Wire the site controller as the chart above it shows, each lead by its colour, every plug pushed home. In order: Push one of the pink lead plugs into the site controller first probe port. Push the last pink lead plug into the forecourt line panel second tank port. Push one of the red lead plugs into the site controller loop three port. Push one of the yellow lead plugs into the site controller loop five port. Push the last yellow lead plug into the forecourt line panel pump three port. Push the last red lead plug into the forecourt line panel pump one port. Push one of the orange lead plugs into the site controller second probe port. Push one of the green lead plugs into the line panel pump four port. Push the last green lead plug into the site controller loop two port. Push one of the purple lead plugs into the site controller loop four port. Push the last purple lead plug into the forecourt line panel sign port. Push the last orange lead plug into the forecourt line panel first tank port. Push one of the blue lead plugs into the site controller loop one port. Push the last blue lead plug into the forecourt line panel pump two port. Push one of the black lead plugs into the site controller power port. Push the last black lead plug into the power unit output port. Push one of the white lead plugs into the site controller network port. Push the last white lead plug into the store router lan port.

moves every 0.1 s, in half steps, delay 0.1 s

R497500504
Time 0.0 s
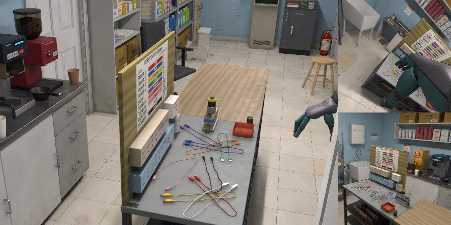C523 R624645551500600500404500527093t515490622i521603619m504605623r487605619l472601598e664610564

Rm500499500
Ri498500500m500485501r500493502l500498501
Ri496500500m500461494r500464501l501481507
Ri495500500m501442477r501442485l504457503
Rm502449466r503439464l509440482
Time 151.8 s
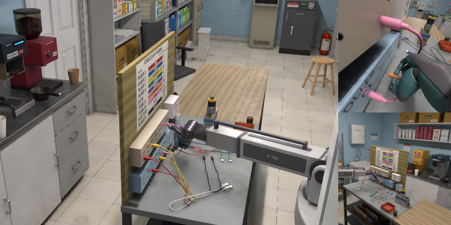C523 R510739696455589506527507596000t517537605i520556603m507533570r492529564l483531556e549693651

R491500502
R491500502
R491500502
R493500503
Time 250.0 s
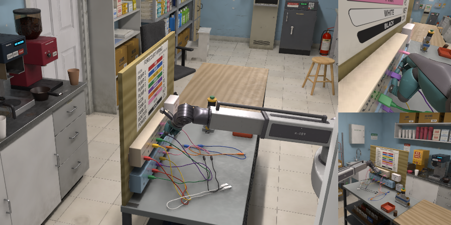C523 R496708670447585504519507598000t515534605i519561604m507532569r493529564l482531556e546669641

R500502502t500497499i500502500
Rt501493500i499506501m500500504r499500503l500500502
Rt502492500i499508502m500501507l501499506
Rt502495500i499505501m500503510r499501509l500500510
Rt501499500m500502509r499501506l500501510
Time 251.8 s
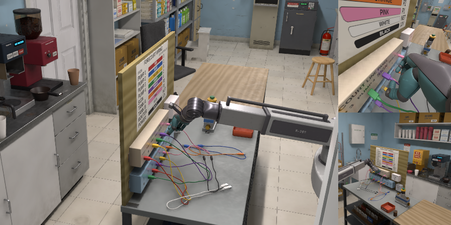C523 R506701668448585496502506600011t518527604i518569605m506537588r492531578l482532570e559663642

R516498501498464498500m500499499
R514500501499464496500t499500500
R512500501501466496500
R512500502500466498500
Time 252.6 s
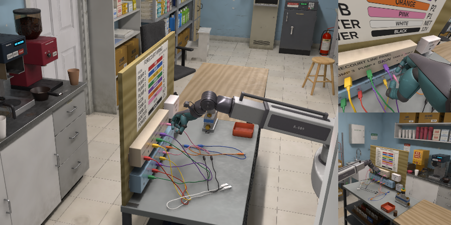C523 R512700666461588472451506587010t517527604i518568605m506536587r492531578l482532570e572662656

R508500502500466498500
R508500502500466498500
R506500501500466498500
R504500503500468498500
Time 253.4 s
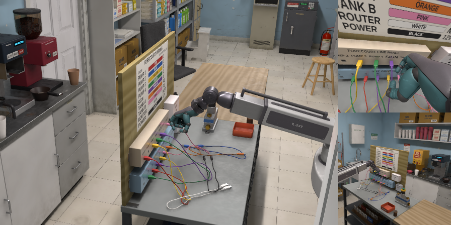C523 R514700666475589461424507565010t517527604i518568605m506536587r492531578l482532570e574661665

hold
B500496500
B500488500
B500480500
B500473500
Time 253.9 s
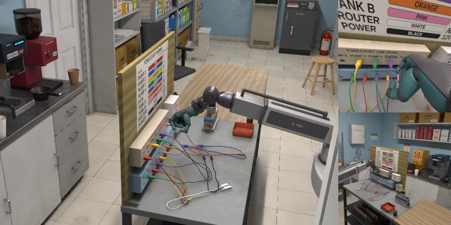C523 R515700669475589461424507565010t517527604i518568605m506536587r492531578l482532570e575661670

B500465500
B500458500
B501452500
B501446500
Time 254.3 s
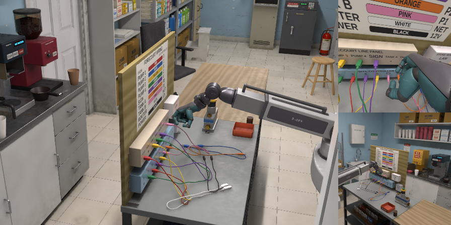C523 R520700685475589461424507565010t517527604i518568605m506536587r492531578l482532570e580661688

B500441500
B500437500
B500434500
B500432500
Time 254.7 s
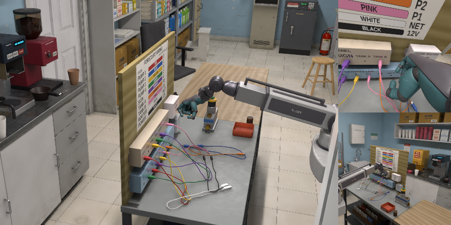C523 R527700711475589461424507565010t517527604i518568605m506536587r492531578l482532570e588661714

B501431500
B501430500
B500430501
B500433501
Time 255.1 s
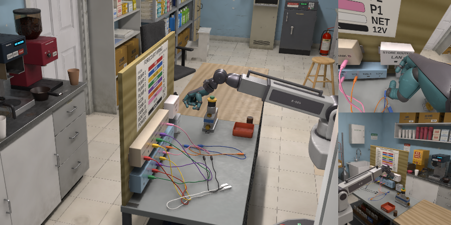C523 R535700740475589461424507565010t517527604i518568605m506536587r492531578l482532570e596661743

B500436500
B500440500
B501444500
B501449500
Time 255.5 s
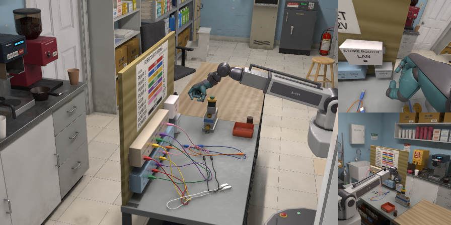C523 R542700767475589461424507565010t517527604i518568605m506536587r492531578l482532570e603661769

B500454500
B500461500
B500469500
B500477500
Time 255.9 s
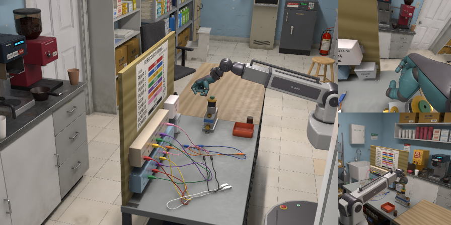C523 R548700786475589461424507565010t517527604i518568605m506536587r492531578l482532570e608661787

B500485500
B500493500
hold
hold
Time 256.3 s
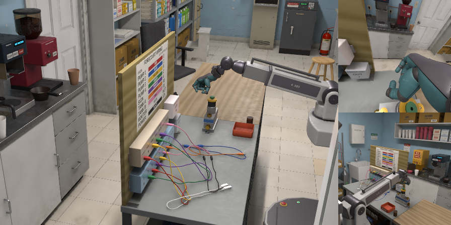C523 R549700791475589461424507565010t517527604i518568605m506536587r492531578l482532570e609661790

hold
hold
R512498480500486500500
R523496458502470498500
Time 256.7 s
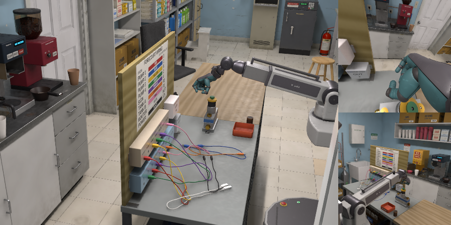C523 R549700790476589461423507564010t517527604i518568605m506536587r492531578l482532570e610661790

R527498449502466498500
R524504446500464498500
R520510445500464498500
R518516444502464498500
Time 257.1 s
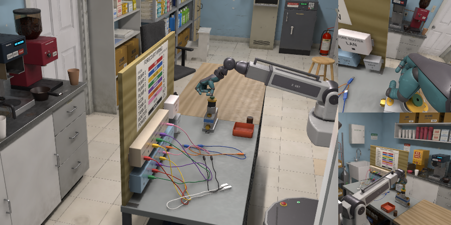C523 R555700778487590457409507541010t517527604i518568605m506536587r492531578l482532570e612661786

R516520442502464498500
R514520444500464498500
R514520446500464498500
R514522446502464500500
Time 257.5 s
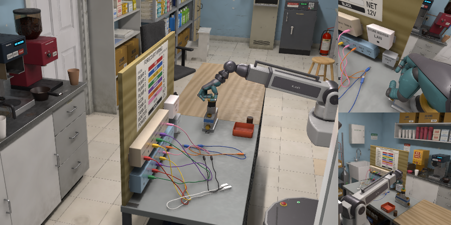C523 R560705765500591457401507515010t517527604i518568605m506536587r492531578l482532570e611664782

R514524444502464500500
R516526444502464498500
R517526446502464500500
R521526449500464500500
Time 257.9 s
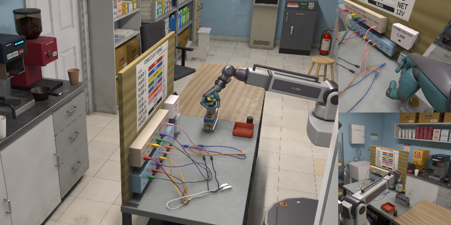C523 R563710752511592462401507488010t517527604i518568605m506536587r492531578l482532570e609669776

R522528452500464500500
R526530454502464500500
R528532455502464500500
R529534457502464500500
